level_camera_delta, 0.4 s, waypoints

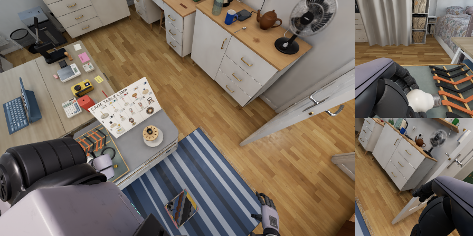R 428 850 -155, 6 97 23, 39 -23 89, 96, tips 15 -12 123, 26 106 124, 5 106 125, -16 106 122, -40 102 103. L -553 896 70, -42 81 41, 66 -3 75, 37, tips 15 -20 124, 23 -72 125, 5 -71 125, -12 -43 56, -28 -40 51. Base. Head 44 67. Camera 1008, 0 92 39, 100 0 0

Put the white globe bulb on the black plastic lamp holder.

R500500500t500500500i500500500m500500500r500500500l500500500 L575447540484494477485t501485497i499508499m500506498r500500500l500499500 B500500500
